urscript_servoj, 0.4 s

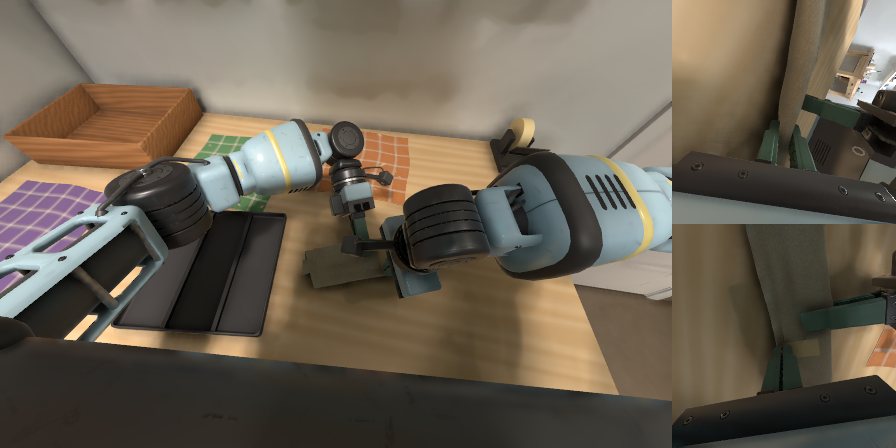R joints 117 31 -95 131 69 -86 -6, 399 -77 28, 23 6 -97, 93 28 24, 2. L joints 104 6 -85 60 128 -101 -14, 435 -27 23, -79 -28 -55, -52 -18 83, 15. Torso joints 342. Base. Head 5 55. Camera 207 6 431, 57 5 -82, 9 -100 0
servoj([2.0483, 0.5391, -1.6530, 2.2781, 1.2069, -1.5001, -0.1042]) # right
rq_move(251) # right
servoj([1.8208, 0.1091, -1.4801, 1.0440, 2.2314, -1.7580, -0.2497]) # left
rq_move(220) # left
set_torso([0.342])
set_base([0.000, 0.000, 0.0000])
set_head([0.0873, 0.9605])

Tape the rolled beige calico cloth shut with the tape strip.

servoj([2.0405, 0.5405, -1.6534, 2.2659, 1.2230, -1.4941, -0.1172]) # right
rq_move(217) # right
servoj([1.8211, 0.1089, -1.4799, 1.0428, 2.2319, -1.7587, -0.2500]) # left
rq_move(229) # left
